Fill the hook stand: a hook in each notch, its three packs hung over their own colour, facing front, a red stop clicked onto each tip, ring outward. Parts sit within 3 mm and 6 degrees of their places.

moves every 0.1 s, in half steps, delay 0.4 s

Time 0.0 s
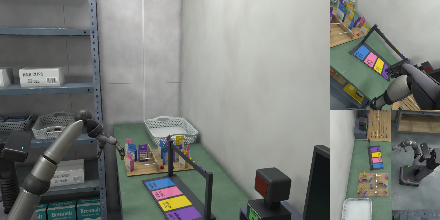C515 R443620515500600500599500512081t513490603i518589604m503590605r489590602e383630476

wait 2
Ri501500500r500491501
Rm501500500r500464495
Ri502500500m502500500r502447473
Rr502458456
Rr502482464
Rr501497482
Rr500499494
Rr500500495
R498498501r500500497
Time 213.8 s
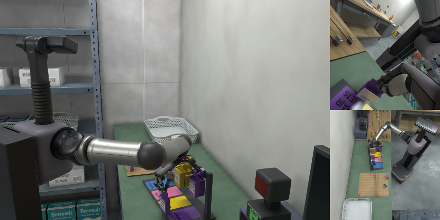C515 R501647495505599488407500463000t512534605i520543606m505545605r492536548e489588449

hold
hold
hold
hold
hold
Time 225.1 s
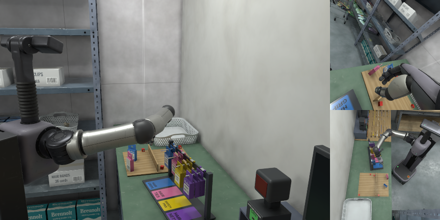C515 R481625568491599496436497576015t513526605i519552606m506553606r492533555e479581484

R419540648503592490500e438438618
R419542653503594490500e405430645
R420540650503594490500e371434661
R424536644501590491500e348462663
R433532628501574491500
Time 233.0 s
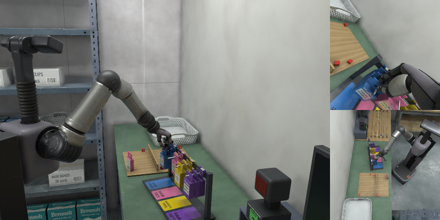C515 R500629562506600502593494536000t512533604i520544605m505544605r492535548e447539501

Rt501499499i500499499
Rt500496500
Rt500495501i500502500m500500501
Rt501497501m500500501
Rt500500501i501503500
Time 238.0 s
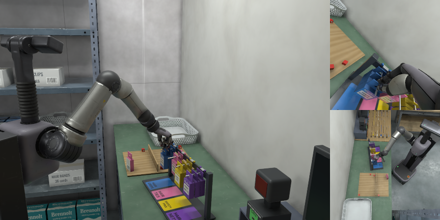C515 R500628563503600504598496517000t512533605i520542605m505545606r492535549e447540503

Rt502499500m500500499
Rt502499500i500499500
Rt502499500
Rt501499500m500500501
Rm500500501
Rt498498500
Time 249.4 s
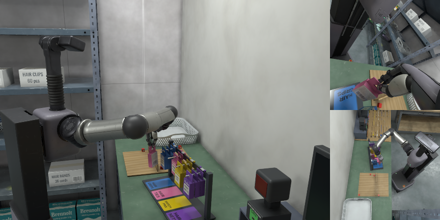C515 R485626557501600501410500543000t513533604i520543605m505544605r491536548e474576485

R558508437496424499500
R555506459496450499500
R546506481
R533504497
R520502503
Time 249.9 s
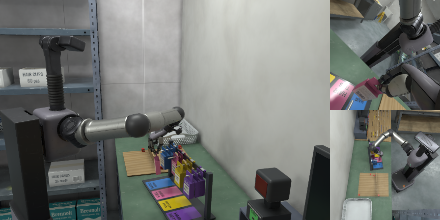C515 R492627541500600502403500477000t513533604i520543605m505544605r491536548e475576489

R510500503499498498500
hold
R501498502
hold
hold
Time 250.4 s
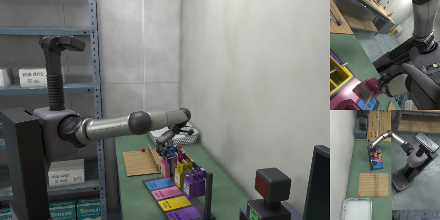C515 R500628538500600500408500461000t513533604i520543605m505544605r491536548e476575493

hold
hold
R503500503496504506500
R508500505492508513500
R516500509492508513500
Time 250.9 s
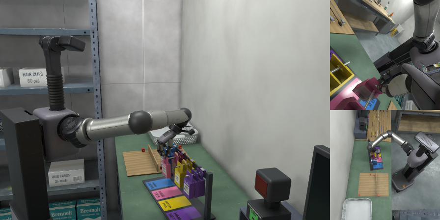C515 R501628538500600500408500461000t513533604i520543605m505544605r491536548e477575493

R521500512
R526498514
R528498513i500497499m500496498
R524498513
R519502510
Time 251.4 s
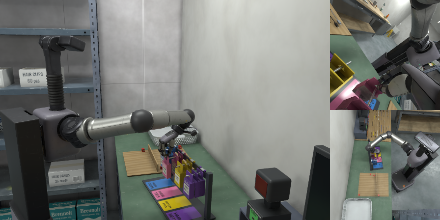C515 R503628539494600497407493464000t513533604i520543605m505544605r491536548e478575498

hold
hold
hold
hold
Rt500498500i500502500m500502500
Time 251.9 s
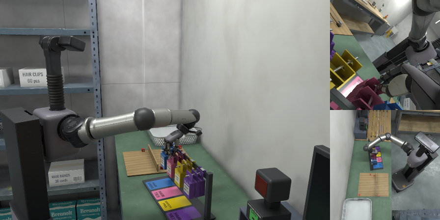C515 R508629541493600496407492465000t513533604i521544606m505544605r491536548e479575504

hold
Rt501499499m501502500
Rt501499499i500502500m501502500
Rt500498500
Rm500502500
Rt499498501i500502500
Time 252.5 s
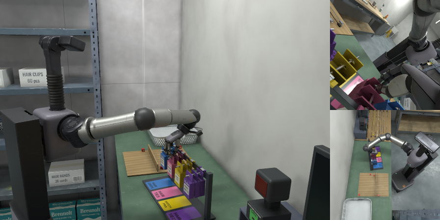C515 R508629541493600497407493465002t513531604i521545606m505546605r491536548e479575505

Rm499502500
hold
Ri500502500m499502500
Rt500499500
Rm499502500
Rt500498500i500502500m499502500
Rt500499500
R496488501t500497500i499503500m501501500r500499505e498486507
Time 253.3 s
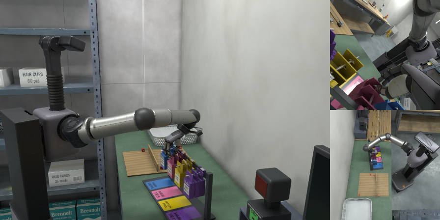C515 R508629541493600497407493465008t513529604i521549605m505550605r491536548e479575505

R498472505e492468513
R492458526500506500500r500499505e491462527
R483456559498518501500r500499504e492468543
R475460590496538501500
R470464613494560502500
R469466622494578502500
R468466624494590502500
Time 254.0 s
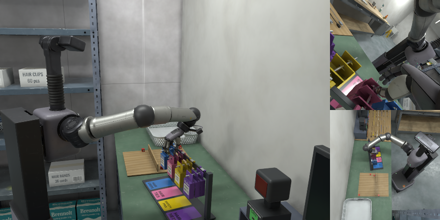C515 R508625543493600497406493466015t513526604i520553605m505552605r491534553e478571508

R466468625495594504500
R466472625496596506500
R467480627496596508500
R467486627498596507500
R467494627498596507500
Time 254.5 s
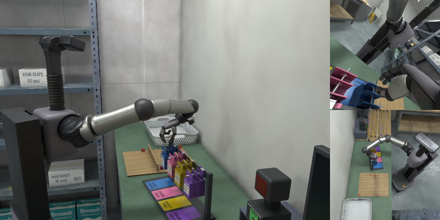C515 R503619563491600496400491504015t513526604i520553605m505552605r491534555e478569517

R467502627500598506500
R464512625501598508500
R466518625503598508500
R466524623503596508500
R466528623503596508500
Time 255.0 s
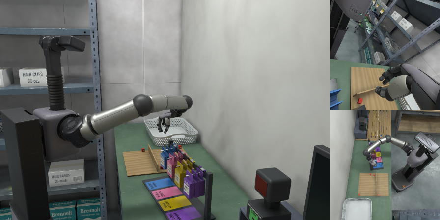C515 R497615588486599500424489564015t513526604i520553605m505553605r491534555e476565519

R468530618504586505500
R471528608506568504500
R475524590504546501500
R479518567
R485512546502512499500
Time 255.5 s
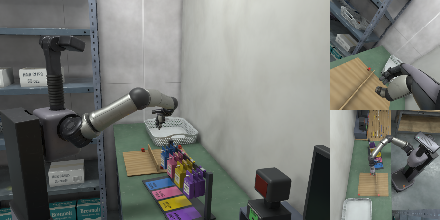C515 R490620616484598511487487598015t513526604i520553605m505553605r491534555e470557527

R491506527
R495502515
R496500508
hold
hold
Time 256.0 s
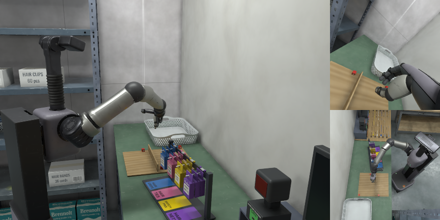C515 R486624632486598517513485598015t513526604i520553605m505553605r491534555e466556538

hold
hold
B501502498
B504509491
B509519481
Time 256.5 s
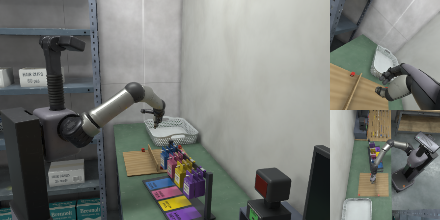C515 R486624633486598517514485598015t513526604i520553605m505553605r491534555e466556539

B514530471
B519539462
B523547454
R499500503 B526552447
B528557442
B530559440
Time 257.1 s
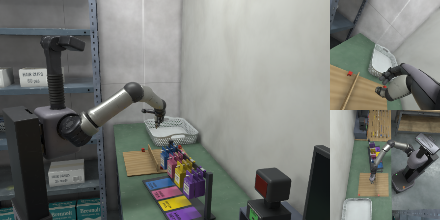C515 R489624635488598518520485597015t513526604i520553605m505553605r491534555e462556544

B531560439
B530560440
B529558442
B527553447
B523546453
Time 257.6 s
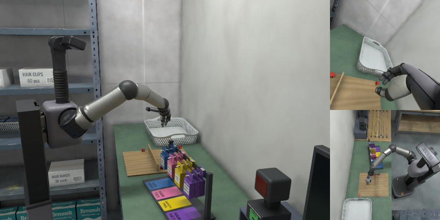C515 R499624640491598520537485592015t513526604i520553605m505553605r491534555e457556555

B519539460
B515531469
B510522479
B505511489
hold
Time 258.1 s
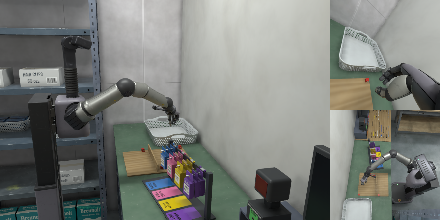C515 R512624645495598521555485582015t513526604i520553605m505553605r491534555e453556569

hold
hold
hold
hold
hold
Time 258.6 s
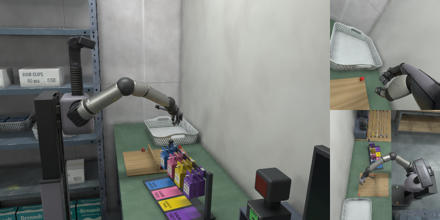C515 R516624645497598521561485578015t513526604i520553605m505553605r491534555e452556573

hold
hold
Re502504493
Re507514483
Re511524473
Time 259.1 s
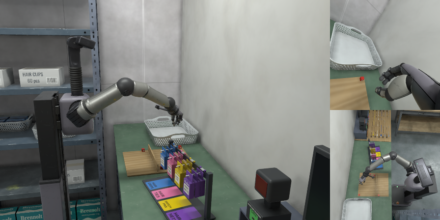C515 R516624645497598521561485578015t513526604i520553605m505553605r491534555e452556573

Re514530467
Re513534466
R498498501e513536466
Re513540466
Re513544466
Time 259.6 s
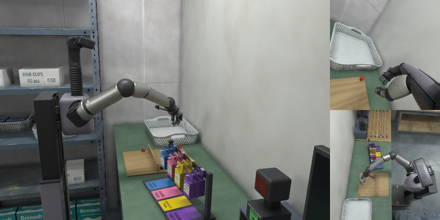C515 R516624645497598521560485578015t513526604i520553605m505553605r491534555e453558571

Re513550466
Re514556469
Re515562471
Re513558476
hold
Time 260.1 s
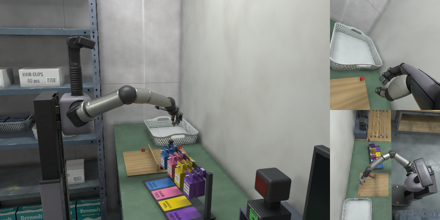C515 R516624645497598521560485578015t513526604i520553605m505553605r491534555e456567563

hold
hold
hold
hold
R500512513500502500500
